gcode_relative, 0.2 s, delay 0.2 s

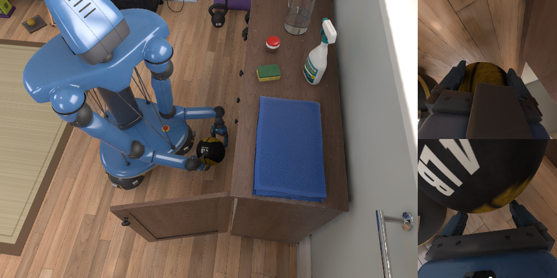R 350 221 117, -19 45 -87, 96 27 -7, 94. L 307 397 124, 42 -29 -86, 90 26 35, 94. Camera 1007 -163 1836, -39 27 -88, 60 80 -3

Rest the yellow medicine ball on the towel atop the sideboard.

T1 G91 G1 X0.1 Y-0.1 Z7.4
T2 G91 G1 X0.1 Y-0.2 Z7.5
